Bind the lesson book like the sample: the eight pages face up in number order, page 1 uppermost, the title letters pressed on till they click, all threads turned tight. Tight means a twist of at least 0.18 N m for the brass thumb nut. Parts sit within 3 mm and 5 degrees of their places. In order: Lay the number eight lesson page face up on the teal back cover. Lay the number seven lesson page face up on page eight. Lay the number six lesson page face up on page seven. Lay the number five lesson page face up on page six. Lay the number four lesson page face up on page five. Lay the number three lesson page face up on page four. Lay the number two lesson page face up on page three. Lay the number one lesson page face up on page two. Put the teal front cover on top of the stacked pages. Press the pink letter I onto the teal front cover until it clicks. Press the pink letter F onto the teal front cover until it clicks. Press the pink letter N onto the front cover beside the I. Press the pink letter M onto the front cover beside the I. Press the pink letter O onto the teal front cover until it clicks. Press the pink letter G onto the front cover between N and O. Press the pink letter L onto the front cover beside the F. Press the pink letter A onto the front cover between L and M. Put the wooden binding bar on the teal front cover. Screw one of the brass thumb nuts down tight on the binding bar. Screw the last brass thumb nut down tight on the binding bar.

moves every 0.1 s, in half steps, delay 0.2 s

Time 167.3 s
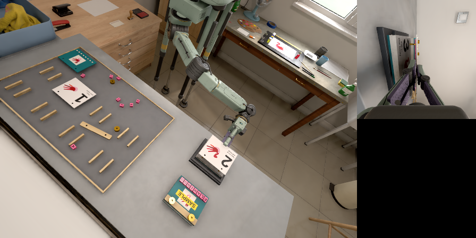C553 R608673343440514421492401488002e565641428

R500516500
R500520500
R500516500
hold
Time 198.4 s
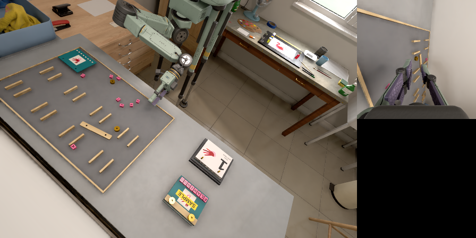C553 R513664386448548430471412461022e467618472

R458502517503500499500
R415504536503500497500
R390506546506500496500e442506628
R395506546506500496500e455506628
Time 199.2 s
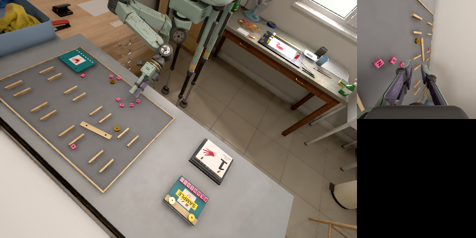C553 R485666398449553432469415457022e455621508

R411506566505500498500e506512627
R415506574505500498500e517512627
R422506583505500498500e527510628
R430506590506500496500e538508626
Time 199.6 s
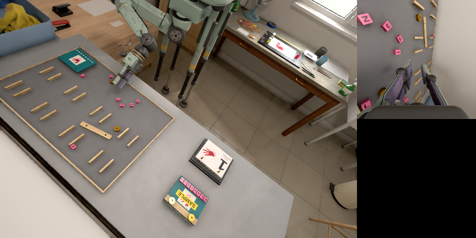C553 R466667411451557434466418454022e456624536

R437506594e550506624
R441506596503500497500
R445506595506500496500
R444504597506500496500
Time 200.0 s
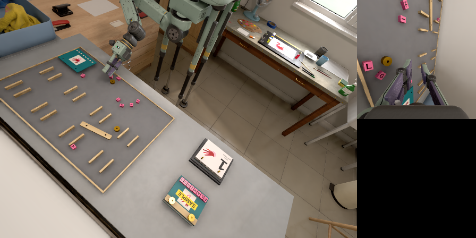C553 R450668433452560436464420451022e467625562

R442504598505500498500e577494593
R443506596503500497500e578492579
R442506598506500496500
R444508597
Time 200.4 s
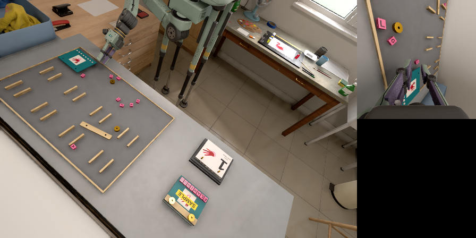C553 R440669451454563438463422449022e483625581

R442514592505500498500
R446522574505500498500
R459532537e506518508
R475538506e487516495
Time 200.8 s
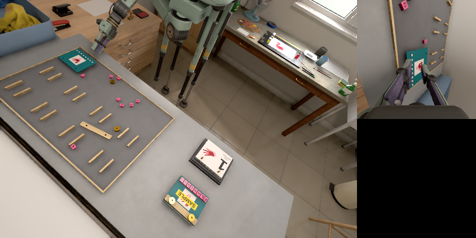C553 R428671471456566440461425447022e494627590

R488526492e484506490
R496512494
hold
hold
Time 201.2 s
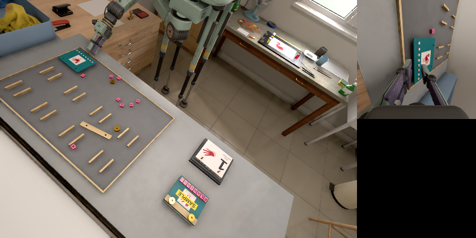C553 R423677473456567440461426446022e492629589

hold
R491508495501500498500
R482518491
R479522486
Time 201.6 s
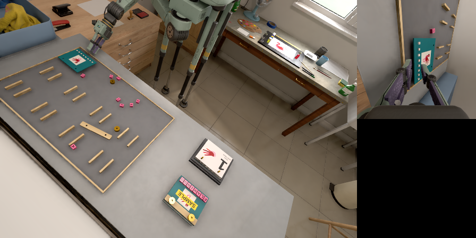C553 R423678472456567440460426446022e492629589

R482520485
R485518482
R487520483
R491512488
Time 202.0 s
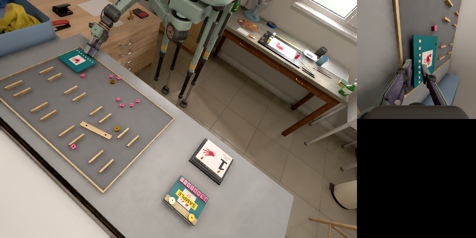C553 R418683469457568440460426446022e487632586

R496502492497500501500
R499496497491500507500
R499494502483500513500
R501492504478500515500
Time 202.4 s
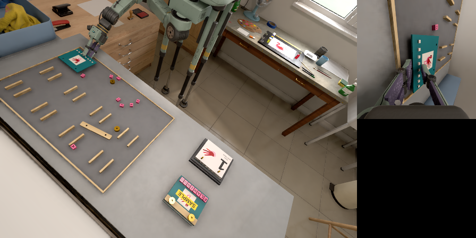C553 R418684467455565439461424448022e486635586

R503490503478500515500
R504494501486500510500
R500496500
hold
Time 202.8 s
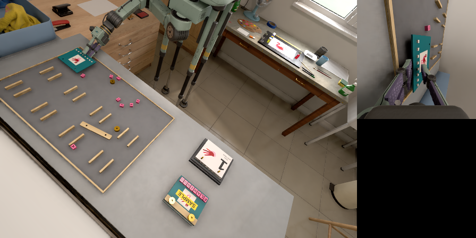C553 R418682468449551431469414459022e491646591

R500500500500500500478
hold
hold
hold
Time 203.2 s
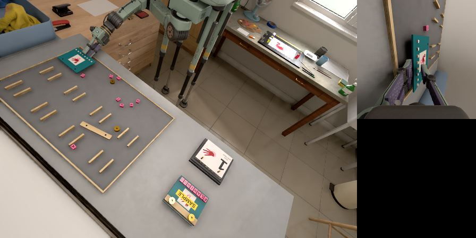C553 R418682468449551431470414459015e491647591

hold
hold
hold
hold
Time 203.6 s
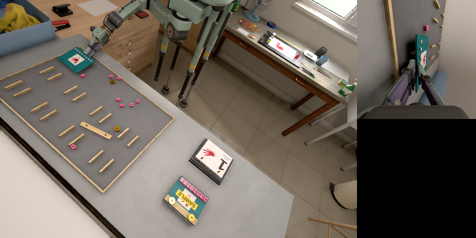C553 R418682468449551430470414459004e491647591

hold
hold
R500472500503500499500e500462500
R501442498503500497500e498430495
R506414494506500496500
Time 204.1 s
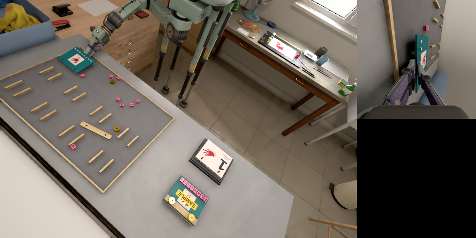C553 R418682468449551430470414459004e491645591

R512406483508500494500
R533424454e481428470
R552456425e463460461
R564484408497500503500e448490454
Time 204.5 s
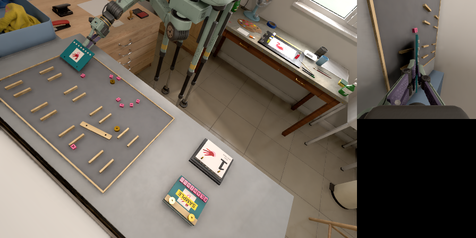C553 R420664466451556433467417455003e489627587

R567494407e440506449
R570498404495500502500e433508436
R568500405495500502500
R568500405
